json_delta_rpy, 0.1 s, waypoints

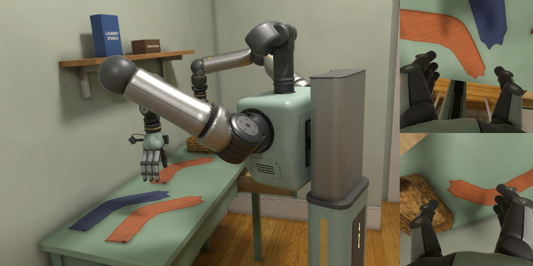R 614 -239 990, 0 1 -100, 6 100 1, 113, tips 0 -66 146, 23 64 147, 0 64 147, -23 64 147. L 462 195 947, -1 0 -100, 43 -91 0, 113, tips 0 67 145, 23 -64 147, 0 -64 147, -23 -64 147. Base. Camera -431 936 1362, 65 -72 -24, -75 -65 -8

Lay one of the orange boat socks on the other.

{"right": {"position": {"x": 2.5, "y": -3.9, "z": -5.8}, "rotation": {"roll": 0.0, "pitch": 0.1, "yaw": -2.5}, "grip": 0.76, "thumb": {"thumb_x": 0.0, "thumb_y": 8.0, "thumb_z": -1.0}, "index": {"index_x": 0.0, "index_y": -10.0, "index_z": -1.0}, "middle": {"middle_x": 0.0, "middle_y": -10.0, "middle_z": -1.0}, "ring": {"ring_x": 0.0, "ring_y": -10.0, "ring_z": -1.0}}, "left": {"position": {"x": 15.7, "y": -15.4, "z": -1.7}, "rotation": {"roll": -0.5, "pitch": 0.0, "yaw": 16.0}, "grip": 0.76, "thumb": {"thumb_x": 0.0, "thumb_y": -8.0, "thumb_z": 0.0}, "index": {"index_x": 0.0, "index_y": 10.0, "index_z": 0.0}, "middle": {"middle_x": 0.0, "middle_y": 10.0, "middle_z": 0.0}, "ring": {"ring_x": 0.0, "ring_y": 10.0, "ring_z": 0.0}}, "base": {"forward": -0.9, "left": 0.2, "turn_left": 0.0}}
